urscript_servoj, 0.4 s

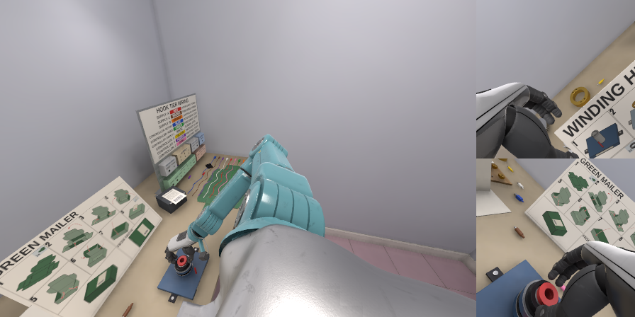R joints 21 84 -69 121 0 -27 81, 330 -350 92, 4 6 -100, 98 18 5, 40, tips 15 20 124, 23 74 125, 6 74 125. L joints 41 79 -24 129 66 -79 43, 418 353 362, 0 0 -100, -100 0 0, 56, tips 16 -11 125, 24 -82 125, 6 -82 125. Torso joints 417. Base. Head -77 30. Camera 57 -88 699, 20 -84 -50, -97 -23 0
servoj([0.3670, 1.4648, -1.2036, 2.1079, 0.0041, -0.4778, 1.4219]) # right
rq_move(150) # right
set_thumb([0.015, 0.020, 0.124]) # right
set_index([0.023, 0.074, 0.125]) # right
set_middle([0.006, 0.074, 0.125]) # right
servoj([0.7092, 1.3831, -0.4226, 2.2453, 1.1582, -1.3760, 0.7536]) # left
rq_move(107) # left
set_thumb([0.016, -0.011, 0.125]) # left
set_index([0.024, -0.082, 0.125]) # left
set_middle([0.006, -0.082, 0.125]) # left
set_torso([0.417])
set_base([0.000, 0.000, 0.0000])
set_head([-1.3366, 0.5225])

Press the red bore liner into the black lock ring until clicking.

servoj([0.3796, 1.4941, -1.1972, 2.1422, 0.0427, -0.4851, 1.4005]) # right
rq_move(183) # right
set_thumb([0.015, 0.027, 0.124]) # right
set_index([0.023, 0.067, 0.125]) # right
set_middle([0.006, 0.066, 0.125]) # right
set_thumb([0.016, -0.012, 0.125]) # left
set_index([0.024, -0.083, 0.125]) # left
set_middle([0.007, -0.082, 0.126]) # left
